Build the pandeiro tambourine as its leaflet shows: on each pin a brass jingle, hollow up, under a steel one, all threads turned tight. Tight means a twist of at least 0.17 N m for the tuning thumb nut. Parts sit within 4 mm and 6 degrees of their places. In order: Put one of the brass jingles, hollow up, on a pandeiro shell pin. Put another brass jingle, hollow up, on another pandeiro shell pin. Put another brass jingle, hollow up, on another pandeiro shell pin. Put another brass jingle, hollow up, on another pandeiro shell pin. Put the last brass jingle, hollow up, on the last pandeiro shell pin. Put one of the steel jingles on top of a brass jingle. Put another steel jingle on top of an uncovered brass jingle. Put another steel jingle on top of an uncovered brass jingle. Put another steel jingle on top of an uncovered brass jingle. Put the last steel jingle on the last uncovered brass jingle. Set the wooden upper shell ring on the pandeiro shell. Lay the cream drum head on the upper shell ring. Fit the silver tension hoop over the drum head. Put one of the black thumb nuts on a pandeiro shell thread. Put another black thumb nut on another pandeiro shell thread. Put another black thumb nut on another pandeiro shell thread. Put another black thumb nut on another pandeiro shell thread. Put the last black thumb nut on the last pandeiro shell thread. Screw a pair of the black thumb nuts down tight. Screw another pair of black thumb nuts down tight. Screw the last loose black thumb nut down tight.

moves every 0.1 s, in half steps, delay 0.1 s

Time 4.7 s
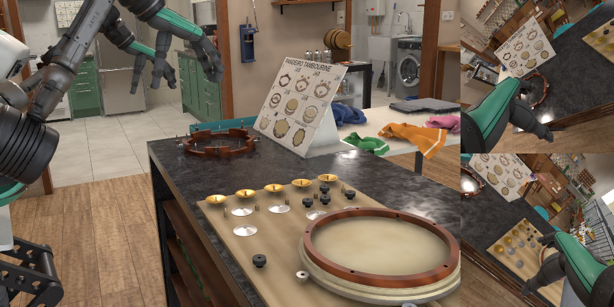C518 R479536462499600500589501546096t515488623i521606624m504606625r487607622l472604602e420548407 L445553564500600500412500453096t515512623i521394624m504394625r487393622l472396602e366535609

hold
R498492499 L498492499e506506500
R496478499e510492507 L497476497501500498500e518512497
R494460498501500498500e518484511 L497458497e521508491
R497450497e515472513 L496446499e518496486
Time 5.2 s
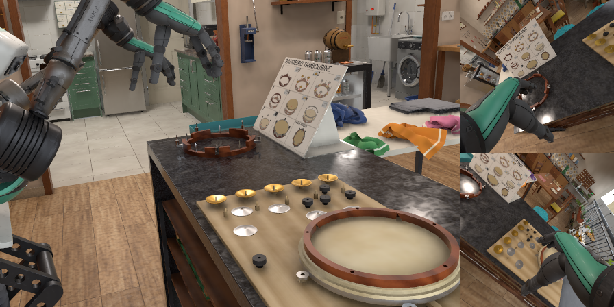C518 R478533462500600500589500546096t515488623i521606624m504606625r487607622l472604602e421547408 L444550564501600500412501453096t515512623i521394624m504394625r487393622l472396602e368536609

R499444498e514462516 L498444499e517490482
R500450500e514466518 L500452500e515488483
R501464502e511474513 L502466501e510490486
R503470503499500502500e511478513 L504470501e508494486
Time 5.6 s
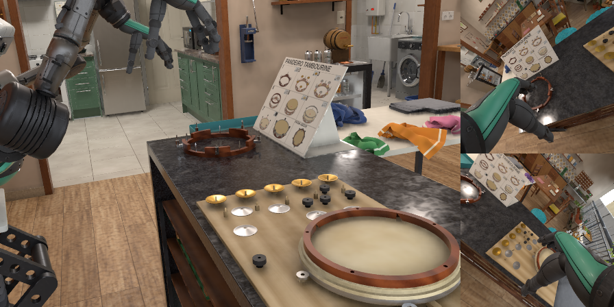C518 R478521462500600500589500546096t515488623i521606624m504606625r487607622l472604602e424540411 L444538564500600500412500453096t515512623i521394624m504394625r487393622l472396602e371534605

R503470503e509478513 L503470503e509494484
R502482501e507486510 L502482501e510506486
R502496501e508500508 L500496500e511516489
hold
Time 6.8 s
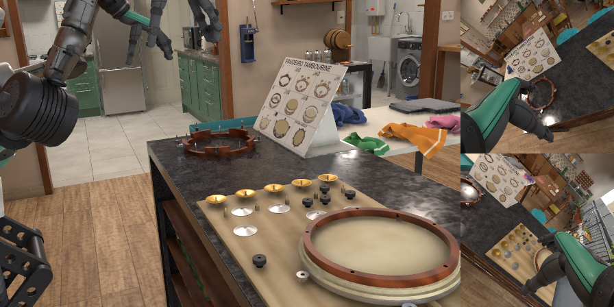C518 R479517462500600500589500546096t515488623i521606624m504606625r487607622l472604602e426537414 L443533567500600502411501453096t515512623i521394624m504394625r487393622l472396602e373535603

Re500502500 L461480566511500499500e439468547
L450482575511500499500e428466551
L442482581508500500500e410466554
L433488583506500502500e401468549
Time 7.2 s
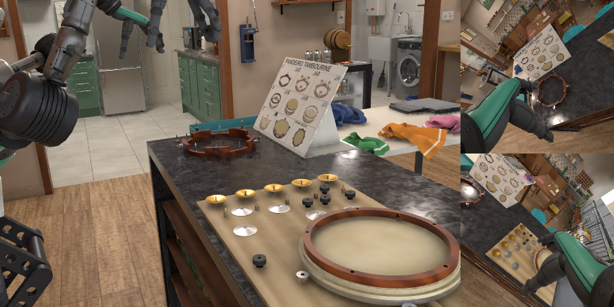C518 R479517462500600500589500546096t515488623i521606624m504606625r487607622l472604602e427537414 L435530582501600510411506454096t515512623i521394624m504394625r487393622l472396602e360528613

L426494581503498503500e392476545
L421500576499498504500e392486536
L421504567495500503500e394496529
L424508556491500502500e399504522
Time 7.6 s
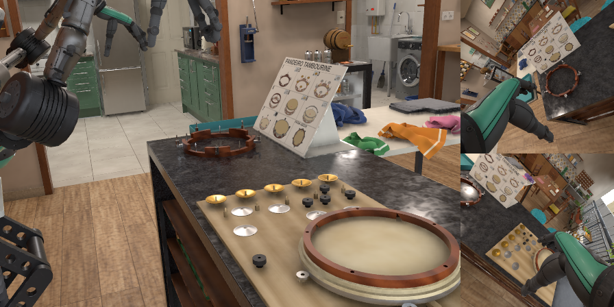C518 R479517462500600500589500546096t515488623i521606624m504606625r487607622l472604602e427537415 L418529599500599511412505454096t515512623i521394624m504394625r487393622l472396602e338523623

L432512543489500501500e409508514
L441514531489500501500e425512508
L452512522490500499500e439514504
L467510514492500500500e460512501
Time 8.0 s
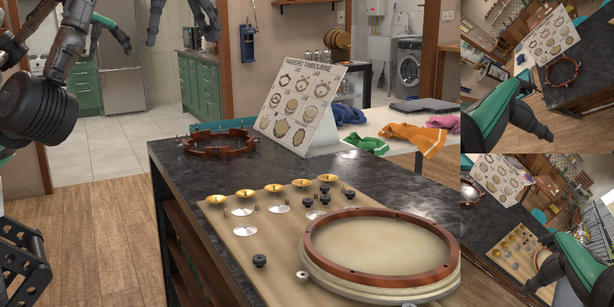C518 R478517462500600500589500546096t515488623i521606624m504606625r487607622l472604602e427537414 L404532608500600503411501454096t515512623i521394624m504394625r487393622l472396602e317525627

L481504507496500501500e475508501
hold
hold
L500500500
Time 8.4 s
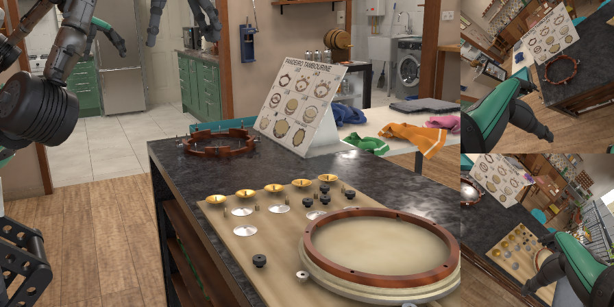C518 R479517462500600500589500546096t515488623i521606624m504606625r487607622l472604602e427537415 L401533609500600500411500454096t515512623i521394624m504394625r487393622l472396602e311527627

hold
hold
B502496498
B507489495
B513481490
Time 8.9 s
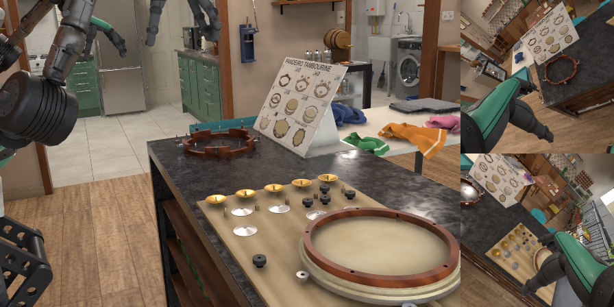C518 R479516462500600500589500545096t515488623i521606624m504606625r487607622l472604602e427537414 L401533609500600500411500454096t515512623i521394624m504394625r487393622l472396602e312527627

B518474486
B523466483
B527459480
L503498497500500500500 B531453476
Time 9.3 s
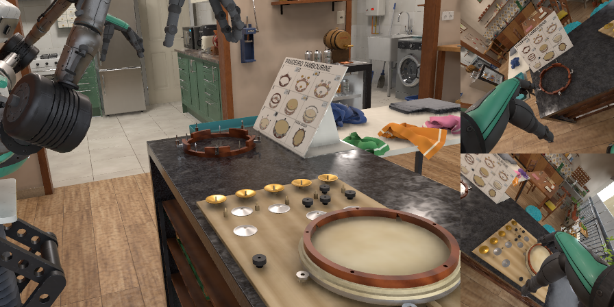C518 R491517448500600500591500541096t515488623i521606624m504606625r487607622l472604602e435537404 L420533598500600500409500458096t515512623i521394624m504394625r487393622l472396602e328527621

B534449474
B536446472
B537443471
B537442471
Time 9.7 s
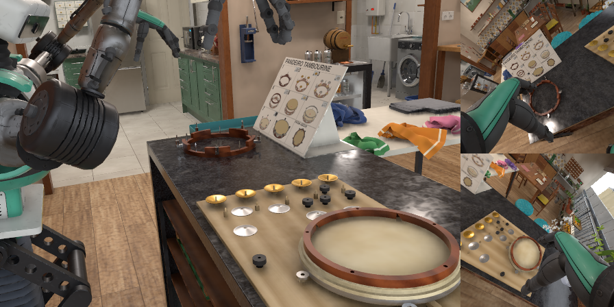C518 R509517422500600500594500534096t515488623i521606624m504606625r487607622l472604602e450537384 L451533577500600500406500465096t515512623i521394624m504394625r487393622l472396602e360527608

B537443471
B536445471
B535447473
B532451476
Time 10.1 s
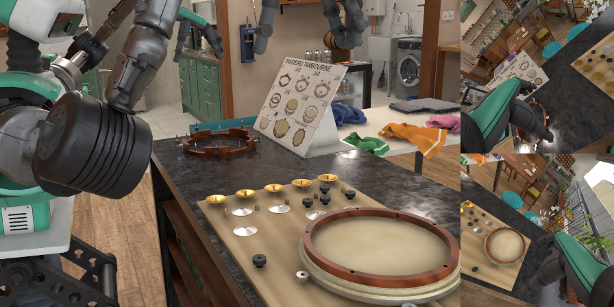C518 R527517392500600500597500526096t515488623i521606624m504606625r487607622l472604602e464537360 L482533552500600500404500474096t515512623i521394624m504394625r487393622l472396602e394527591

B529457478
B524463481
B520470485
B515478489
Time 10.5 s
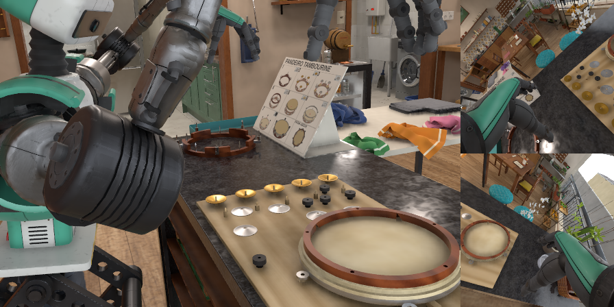C518 R538517369499600500598501520096t515488623i521606624m504606625r487607622l472604602e474537340 L504533532500600500402500480096t515512623i521394624m504394625r487393622l472396602e420527576

B510487492
B504494497
hold
hold
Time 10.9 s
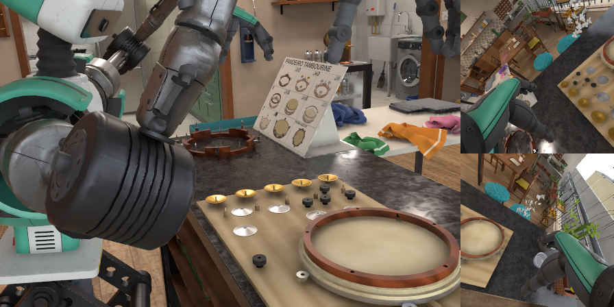C518 R541517363499600500598501518096t515488623i521606624m504606625r487607622l472604602e477537333 L509533526500600500402500481096t515512623i521394624m504394625r487393622l472396602e429527570

hold
hold
hold
E509503
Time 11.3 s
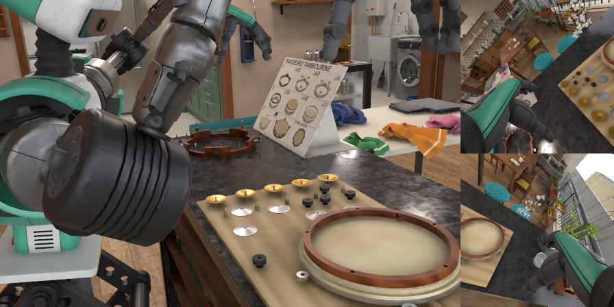C518 R541517363500600500598500518096t515488623i521606624m504606625r487607622l472604602e477537333 L509533526500600500402500481096t515512623i521394624m504394625r487393622l472396602e428527570

E533511
E564521
E590530
E598532
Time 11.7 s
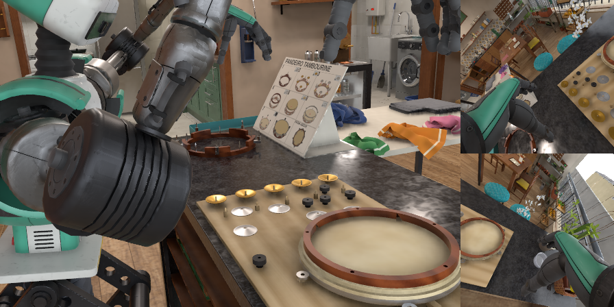C518 R540517364500600500598500518096t515488623i521606624m504606625r487607622l472604602e477537333 L509533527500600500402500481096t515512623i521394624m504394625r487393622l472396602e428527570

E584528
E553518
hold
hold
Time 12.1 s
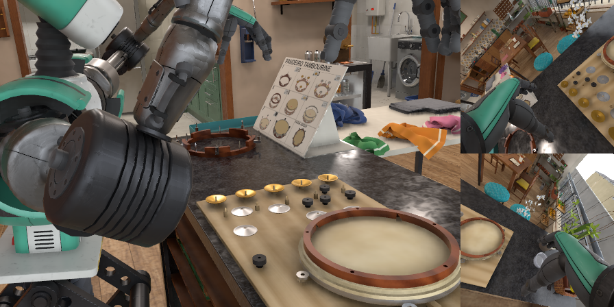C518 R541517363500600500598500518096t515488623i521606624m504606625r487607622l472604602e477537333 L509533526500600500402500481096t515512623i521394624m504394625r487393622l472396602e428527570

hold
hold
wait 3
Li499500500m500508500r500502501
Li497500500m500530494r500525500l501510505
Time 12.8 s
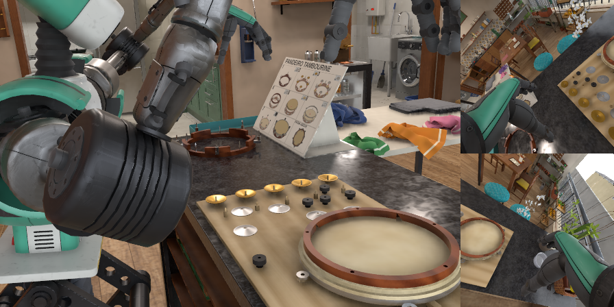C518 R541517364500600500598500518096t515488623i521606624m504606625r487607622l472604602e477537333 L509533527500600500402500481096t515512623i521394624m504394625r487393622l472396602e428527570

Li495500500m501553474r501555484l504540505
Li495500500m502551453r502559458l507562483
Lm502529457r502537446l506551456
Lm501509476r501512463l503523457
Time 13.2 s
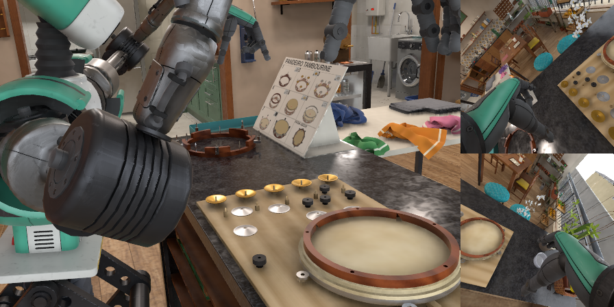C518 R541517363500600500598500518096t515488623i521606624m504606625r487607622l472604602e477537333 L509533527500600500402500481073t515512623i516395624m505453589r489455593l477451598e428527570

Lm500501492r501501485l500502474
Lr501500496l500500494
Lm500500499r500500498l501500498
Lr500500499l501500498
hold
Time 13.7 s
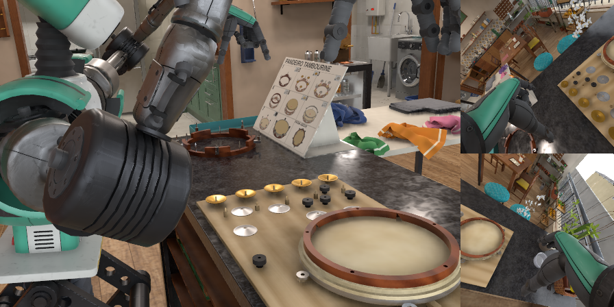C518 R541517364500600500598500518096t515488623i521606624m504606625r487607622l472604602e477537333 L509533527500600500402500481072t515512623i515395624m506456574r490460566l479461561e428527570

hold
R491504500500502500500 L503520495500502500500t500496501i500509502l500500499
R480510499500504500500e477504483 L508544489t500491502i500515502
R469516499501508498500e459502474 L512574481500504500500t500489501i500516497
R460520499499512497500 L516596474500506500500t500488500i500512492
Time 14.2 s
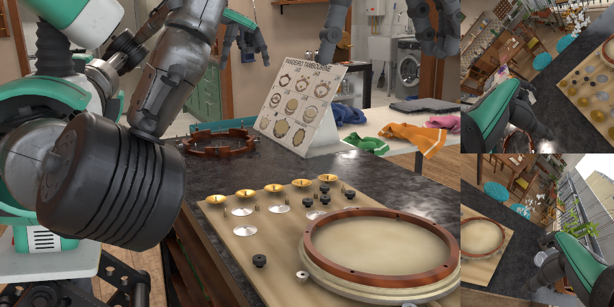C518 R539518363500600500599500516096t515488623i521606624m504606625r487607622l472604602e475538332 L510538525500600500402500482063t515508624i515403626m506456574r490460566l479461560e428528570

R449528498499514497500 L519612472500506500500t500490496i500510485
R443530497501514498500 L522614471498508499500t500490490i500504492
R438534497501516498500 L520616470498508499500t500489484i500503493e505522503
R436536498501516498500 L520616470498506499500t501490493i501503499
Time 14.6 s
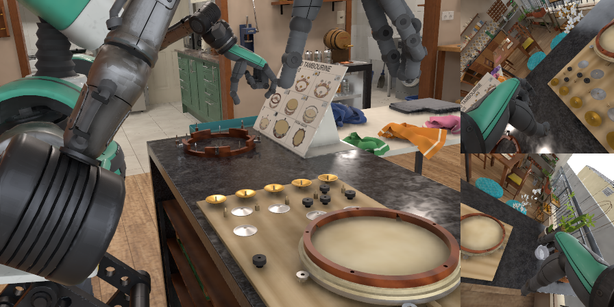C518 R528524363502600500600498507096t515488623i521606624m504606625r487607622l472604602e463540325 L514560520500600500401500487040t516493621i515419613m506456574r490460566l479461560e429535572

R436534498501516498500 L521614468500506500500t500487501i502514493m500500498r500500498l500499498
R441532496501516498500 L522616466500508500500t500500499i500501497m500500501r499500500l500499500
R452528497501512498500 L526606464499508497500t500499497i500501500m501500500r500500499
R462524498500510500500 L526592464499506497500t500505494i499493501m500500501r500500501l500500501e543516487
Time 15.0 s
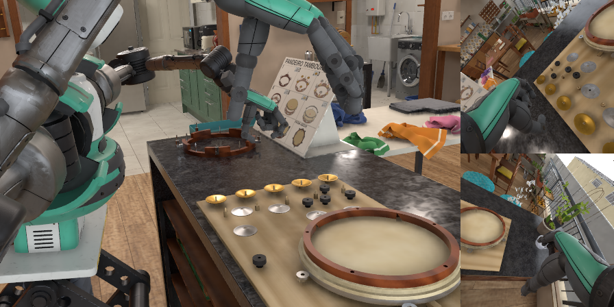C518 R515531362504600499600496494096t515488623i521606624m504606625r487607622l472604602e445541320 L519585513499600500400499492023t516480614i517428607m506456573r490460565l479460558e434540571

R473516499500508500500 L524566467t500502496
R482510500 L520540475500502500500
R489504499 L512518486t500501499
hold
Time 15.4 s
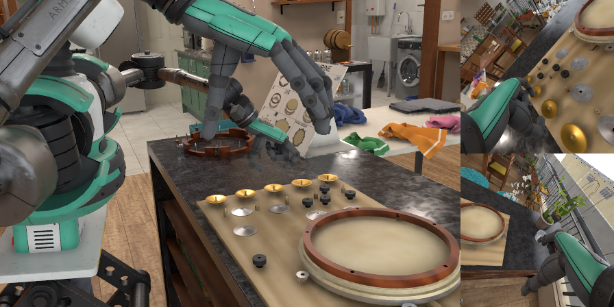C518 R509535362505600499599495489096t515488623i521606624m504606625r487607622l472604602e436542319 L524601506499600500400499496031t516484608i516421608m506456574r490460566l478460559e442542568

L499500502
hold
hold
hold
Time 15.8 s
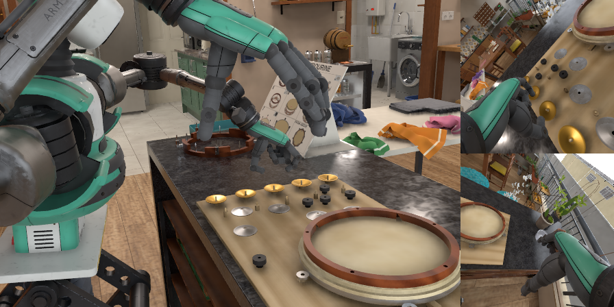C518 R508536362504600499599496489096t515488623i521606624m504606625r487607622l472604602e435542319 L524601505499600500400499496031t516485608i516421608m506456574r490460566l478460559e443543568

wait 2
L498506499500506500500
L498512499500514500500
L496520498498520499500
L496524498499526497500
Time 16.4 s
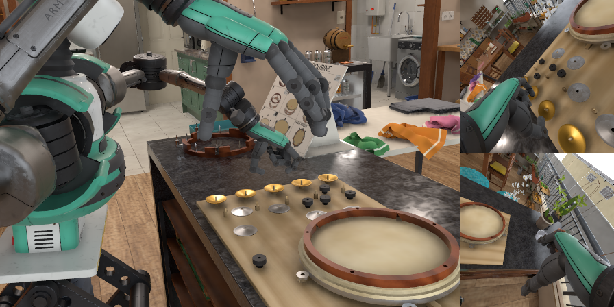C518 R508536362504600499599496489096t515488623i521606624m504606625r487607622l472604602e435542319 L524603505499600500400499501031t516485608i516421608m506456574r490460566l478460559e442543568

L497526496501524498500
L497526496500518500500
L496528498
L498528499
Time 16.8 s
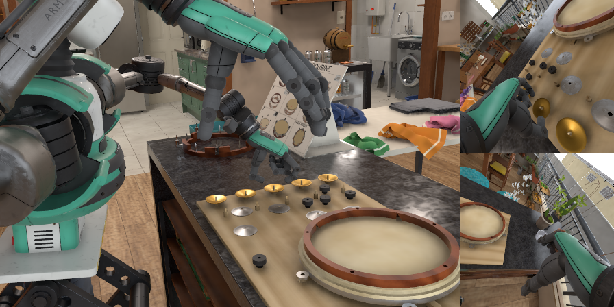C518 R508536362504600499599496489096t515488623i521606624m504606625r487607622l472604602e435542319 L523608505500600501402500517031t516485608i516421608m506456574r490460566l478460559e440545569

L500518500
hold
hold
hold
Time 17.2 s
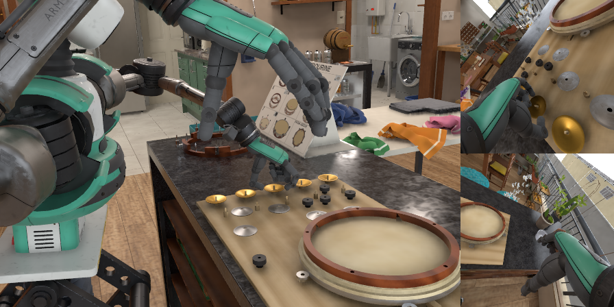C518 R508536362504600499599496489096t515488623i521606624m504606625r487607622l472604602e435542319 L523612505500600500402500518031t516485608i516421608m506456574r490460566l478460559e441547569

Lt501496498i501505499
hold
Lt500496499
Lt499499500i500501500
Lt499497500i500503499m500500499r500500499l501500499
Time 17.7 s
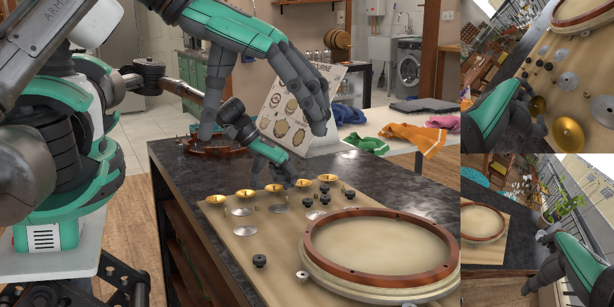C518 R508536362504600499599496489096t515488623i521606624m504606625r487607622l472604602e435542319 L523612505500600500402500518027t517482606i516424608m506456574r490460566l478460559e441547569

Lt500496499i500504499m500500497r500500497l501500498
hold
Lm500500497r500500497l500500497
Li501505499m500500497r500500497
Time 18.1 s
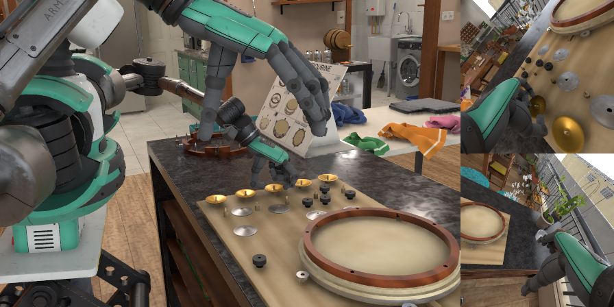C518 R508536362504600499599496489096t515488623i521606624m504606625r487607622l472604602e435542319 L523612505500600500402500518026t517481607i516424608m506456571r490460563l479460557e441547569

Lm500500497l500500498
hold
L500498500m500500498r500499499l500499499
L500490500
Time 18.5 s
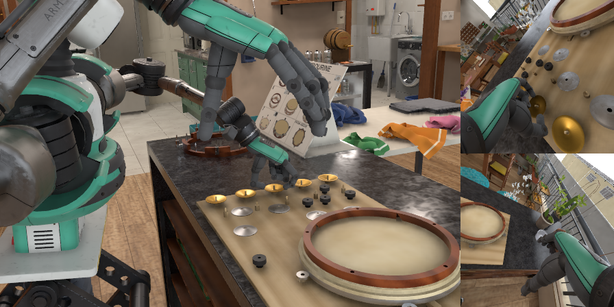C518 R508536362504600499599496489096t515488623i521606624m504606625r487607622l472604602e435542319 L523612505500600500402500518026t517481607i516424608m506456568r490460561l479460555e441547569

L500484500
L500480500
L499474502
L499462502
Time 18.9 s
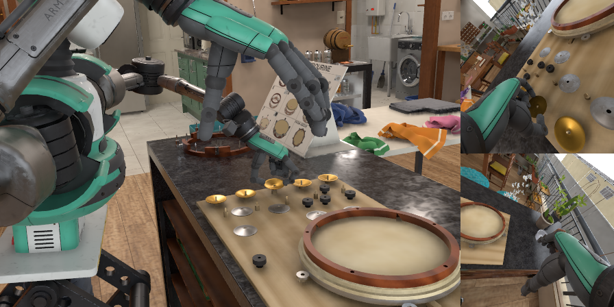C518 R508536362504600499599496489096t515488623i521606624m504606625r487607622l472604602e435542319 L523609505500600500402500518026t517481607i517425608m506456567r490459560l478459555e440546569

L497454510500496500500
L495448522500490500500e481480506
L489452542500484500500e465484511
L482464568500478500500e447494515
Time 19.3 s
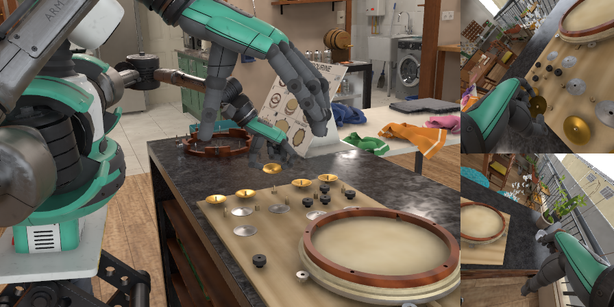C518 R508536362504600499599496489096t515488623i521606624m504606625r487607622l472604602e435542319 L522599508501600500401501513026t517481607i517425608m506456567r490459560l478459555e437543570

L477478592500472500500
L473492610499470502500
L472496621500468500500
L470500625502468501500
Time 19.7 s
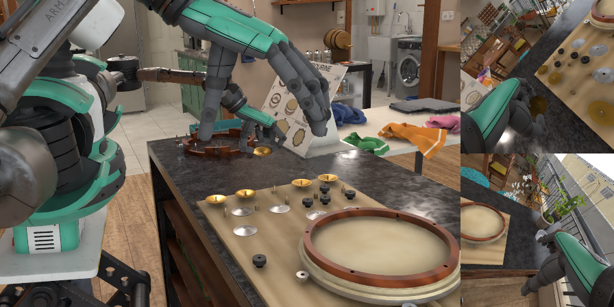C518 R508535362504600499599496489096t515488623i521606624m504606625r487607622l472604602e435543319 L517595529500600499400500492026t517481607i517425608m506456567r490459560l478459555e423544573

R500500500 L471500623502468501500
L471500623500468500500
L469500624500468500500
L470498625502468501500
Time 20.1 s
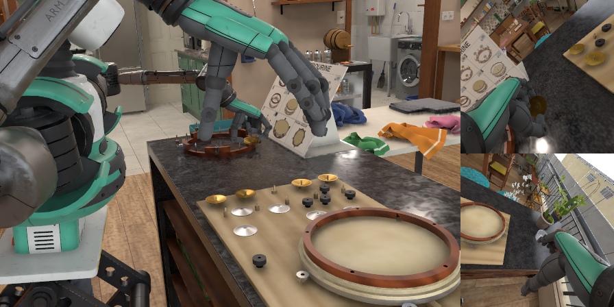C518 R508536362504600499599496489096t515488623i521606624m504606625r487607622l472604602e435543319 L510595556501600499405501468026t517481607i517425608m506456567r490459560l478459555e407547574

L471500623502468501500
L471500623500468500500
L469500624500466500500
Re500498500 L469500624502466501500e488508496
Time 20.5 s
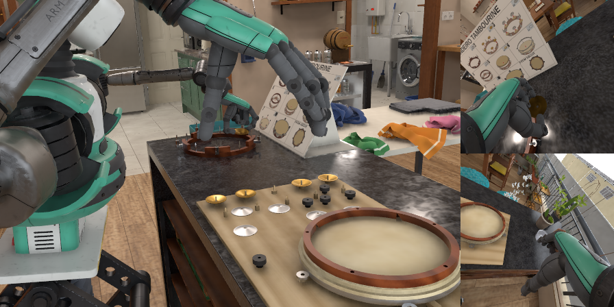C518 R508536362504600499599496489096t515488623i521606624m504606625r487607622l472604602e436543319 L503595582501600499415500447026t517481607i517425608m506456567r490459560l478459555e398549572

L471498623502468501500
L471498623502468501500
L471500623502468501500
L471500623503468499500
